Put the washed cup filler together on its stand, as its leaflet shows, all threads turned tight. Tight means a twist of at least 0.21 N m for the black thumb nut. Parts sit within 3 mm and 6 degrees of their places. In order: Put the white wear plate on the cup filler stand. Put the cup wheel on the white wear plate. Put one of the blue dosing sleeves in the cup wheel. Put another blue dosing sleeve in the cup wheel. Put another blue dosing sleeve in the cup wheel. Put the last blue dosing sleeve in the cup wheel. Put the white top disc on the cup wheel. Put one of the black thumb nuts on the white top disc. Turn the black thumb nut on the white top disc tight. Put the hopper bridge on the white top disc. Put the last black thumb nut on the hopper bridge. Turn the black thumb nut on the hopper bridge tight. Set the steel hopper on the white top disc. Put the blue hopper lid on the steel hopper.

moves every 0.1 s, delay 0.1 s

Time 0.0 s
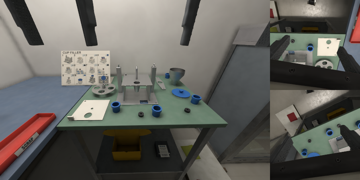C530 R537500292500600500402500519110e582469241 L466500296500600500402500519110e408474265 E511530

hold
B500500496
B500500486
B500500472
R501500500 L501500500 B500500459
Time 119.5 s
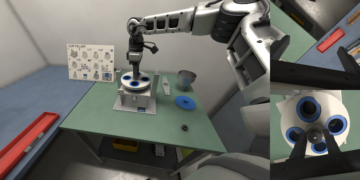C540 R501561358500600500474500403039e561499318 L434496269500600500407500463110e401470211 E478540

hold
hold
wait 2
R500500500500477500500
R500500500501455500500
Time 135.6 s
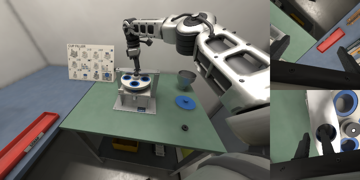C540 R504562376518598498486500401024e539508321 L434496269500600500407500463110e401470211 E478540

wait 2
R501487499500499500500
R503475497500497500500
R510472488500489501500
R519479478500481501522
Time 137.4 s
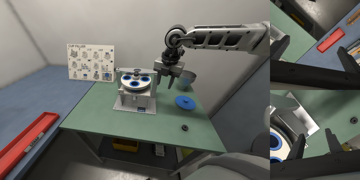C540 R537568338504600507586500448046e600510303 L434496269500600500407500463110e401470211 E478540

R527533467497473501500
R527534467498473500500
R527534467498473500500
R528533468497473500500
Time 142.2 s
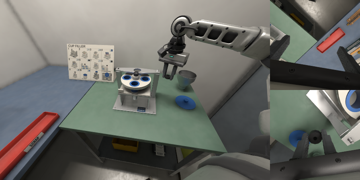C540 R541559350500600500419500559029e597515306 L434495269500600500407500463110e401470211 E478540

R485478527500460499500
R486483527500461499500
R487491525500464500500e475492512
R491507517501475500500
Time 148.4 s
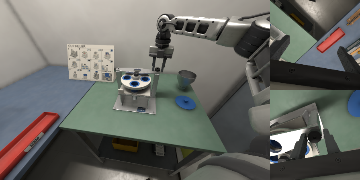C540 R532559366499600500598500482038e582509315 L434495269500600500407500463110e401470211 E478540

R500499500501447500500
R500500500501447500500
R501500500500448500500
R500501500500448500500e500502501
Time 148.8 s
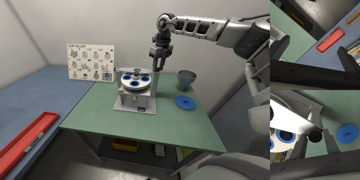C540 R532558366500600500582500557038e583510315 L434495269500600500407500463110e401470211 E478540

R500501500500447500500
R500500500500447500500
R500500500500447500500
R500500500500447500500e500500500
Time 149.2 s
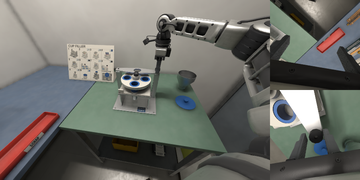C540 R532559366500600500519500598038e583511315 L434496269500600500407500463110e401470211 E478540

R500500500500447500500
R499499500501447500500
R500500500500447500500
R500500500500447500500
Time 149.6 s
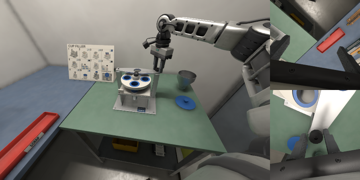C540 R532559366500600500444500583038e583512315 L434496269500600500407500463110e401470211 E478540

R500500500500447500500
R500500500500447500500e500500500
R500500500500447500500
R500500500500451500500
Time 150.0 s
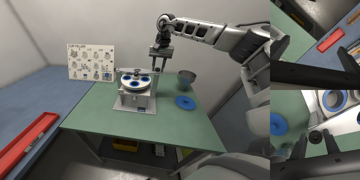C540 R532559366500600500402500519038e583514316 L434496269500600500407500463110e401470211 E478540

R500500500500469500500
hold
R500500500500498500500
R500500500500500500484
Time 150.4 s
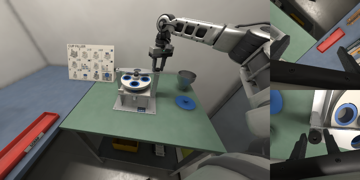C540 R532559366499600500404499473038e583514316 L434496269500600500407500463110e401470211 E478540

hold
hold
hold
R500500500500504500500
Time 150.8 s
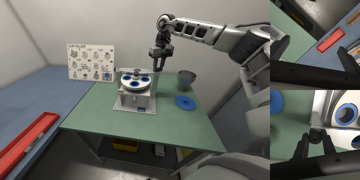C540 R532559366500600500404500473029e583514316 L434496269500600500407500463110e401470211 E478540

R500500500500522500493
R500500500500541500500
R500501500500551500500e500496499
R500501500500553500500
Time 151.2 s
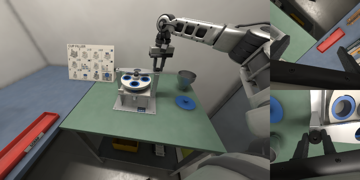C540 R532559366500600500400500503029e583514316 L434496269500600500407500463110e401470211 E478540

R500501500500553500500
R501501500500553500500
R501501500500554500500
R501501499500554500500e500495499
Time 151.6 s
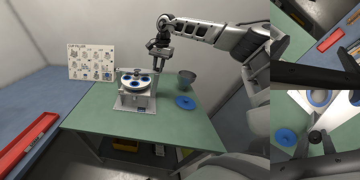C540 R531559366500600500431499572029e583513315 L434496269500600500407500463110e401470211 E478540

R502501499500554500500
R502501499499553500500
R502501498499553500500
R502501498500554500500
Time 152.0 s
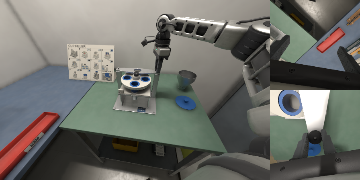C540 R531559366500600500503500600029e583511315 L434496269500600500407500463110e401470211 E478540

R502501498499554500500e501496498
R502501497499553500500
R502501497499553500500
R501501497499553500500
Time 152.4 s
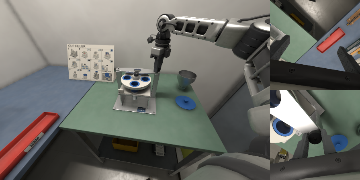C540 R531559366499600501573500568029e583510315 L434496269500600500407500463110e401470211 E478540

R501501496499553500500
R501501496498553500500e499495499
R501501496498554500500
R500501496499554500500
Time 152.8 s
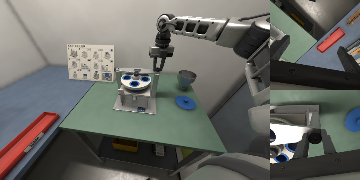C540 R532559366500600501600500497029e582509314 L434496269500600500407500463110e401470211 E478540

R500501496499553501500
R499501496499553501500
R499501496499553501500e499495499
R499501497499553501504e499493498
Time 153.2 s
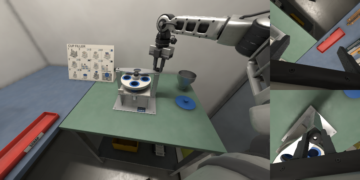C540 R532559366500600501568501427028e582508314 L434496269500600500407500463110e401470211 E478540

R499501497499553501500
R499501497499553501500
R498501498499553501500
R498501498499549501510
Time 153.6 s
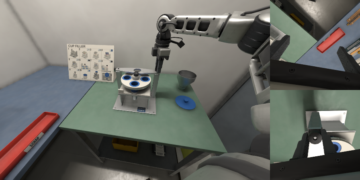C540 R532559366500600501496501400028e582505313 L434496269500600500407500463110e401470211 E478540

R498501498499531501500
R500500500500512500500
hold
R500499500
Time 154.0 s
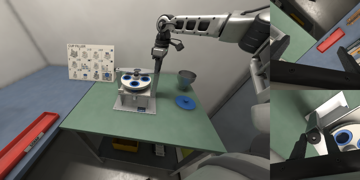C540 R532559366500600500451500413038e582505313 L434496269500600500407500463110e401470211 E478540

hold
hold
R500500500500478500500
R500500500500456500500
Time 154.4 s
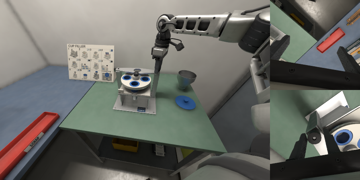C540 R532559366500600500451500413038e582505313 L434496269500600500407500463110e401470211 E478540

R500501500500447500500
R500501500500447500500e501502500
R500500500500447500500
R500499500500447500500
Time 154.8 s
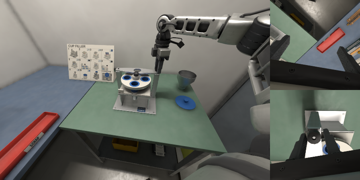C540 R532559366500600500519500402038e582506314 L434496269500600500407500463110e401470211 E478540

R500500500500447500500
R500501500500447500500
R500500500501447500500
R500500500501447500500e501501500
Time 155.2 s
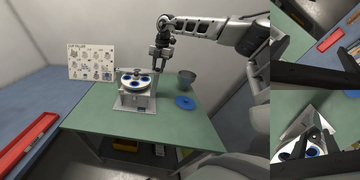C540 R532559366500600500583500444038e582508314 L434495269500600500407500463110e401470211 E478540

R500500500500446500500
R500500500500446500500
R500501500500447500500
R500500500500447500500
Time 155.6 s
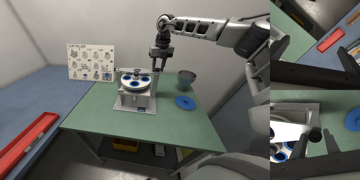C540 R532559366500600500598500519038e583510315 L434496269500600500407500463110e401470211 E478540

R500500500500447500500e500501500
R500500500501447500500
R500499500501447500500
R500500500500446500500
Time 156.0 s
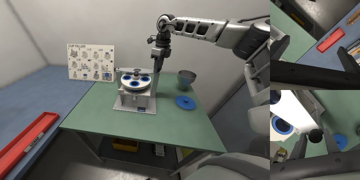C540 R532559366500600500556500583038e583510315 L434495269500600500407500463110e401470211 E478540

R500500501500446500500
R500501500500447499500e500500500
R500500500500447500500
R500499500500447500500
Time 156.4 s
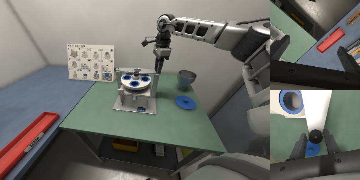C540 R532559366500600500481500598038e583512315 L434496269500600500407500463110e401470211 E478540

R500500500500447500500
R500501500500447500500
R500501500500447500500
R500500500500447500500e500501500
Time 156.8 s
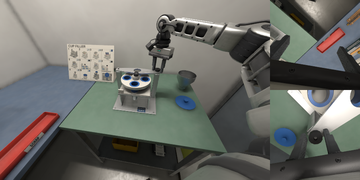C540 R532559366500600500417500556038e583513316 L434496269500600500407500463110e401470211 E478540

R500500500500446500500
R500500500500450500500
R500500500500469500500
R501500500500488500500
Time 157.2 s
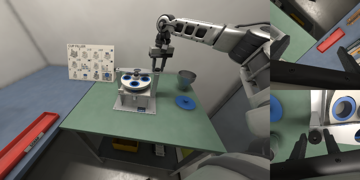C540 R532559366499600500402499482038e583514316 L434496269500600500407500463110e401470211 E478540

hold
R500500500500500500484
hold
hold
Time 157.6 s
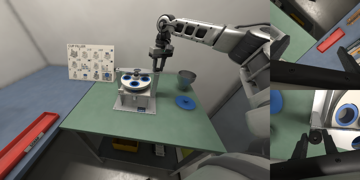C540 R532559366499600500404499472028e583515316 L434496269500600500407500463110e401470211 E478540

hold
R500500500500504500494
R500500500500522500500
R500500500500542500500e500495499
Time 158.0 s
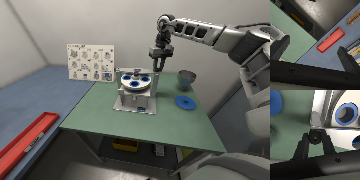C540 R532559366499600500403499478027e583515316 L434496269500600500407500463110e401470211 E478540

R500500500500552500500
R500500500500553500500
R500500500500553500500
R501500500500553500500
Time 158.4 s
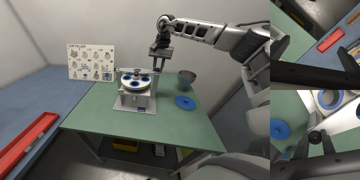C540 R532559366499600500413499550027e583513315 L434496269500600500407500463110e401470211 E478540

R501500500500554500500
R501500499499554500500e499494499
R502500499499553500500
R502500499499553500500
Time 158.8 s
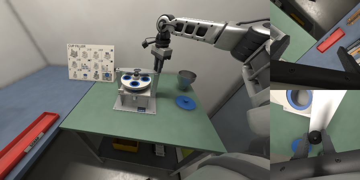C540 R531559366499600500474499597027e583512315 L434496269500600500407500463110e401470211 E478540

R502500498499554500500
R502500498499554500500
R502500498499553500500
R502500497499553500500e500495499
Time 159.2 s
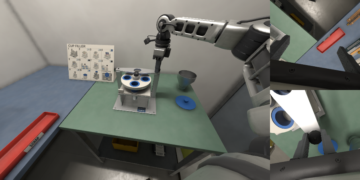C540 R531559366499600501550500587027e583511315 L434496269500600500407500463110e401470211 E478540

R501500497499553500500
R501500497499553500500
R501500496499553500500
R501500496499554501500
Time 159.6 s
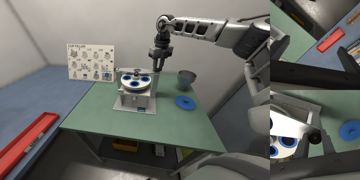C540 R532560366500600501597499526027e582510315 L434496269500600500407500463110e401470211 E478540

R500500496499554501500e500494498
R500500496499553501500
R500500496499553501500
R499500496499553501500
